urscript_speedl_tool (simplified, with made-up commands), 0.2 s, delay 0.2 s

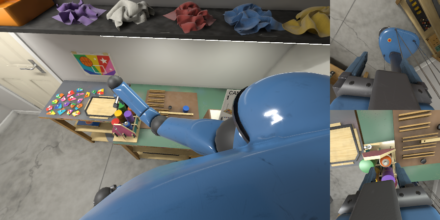R -254 661 476, 0 99 16, 100 1 -2, 56. L -260 856 -47, 0 100 0, 86 0 51, 94. Base. Head -28 58. Camera 1741, 0 85 53, 100 0 0

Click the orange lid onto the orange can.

right: speedl(in_tool([-0.055, 0.224, 0.079, 0.03, -0.08, -0.27]), a=5)
right: rq_move(66)
left: speedl(in_tool([0.000, 0.000, 0.000, 0.00, 0.00, 0.00]), a=5)
left: rq_move(0)
set_base([0.000, 0.000, 0.00])
set_head([0.00, 0.00])
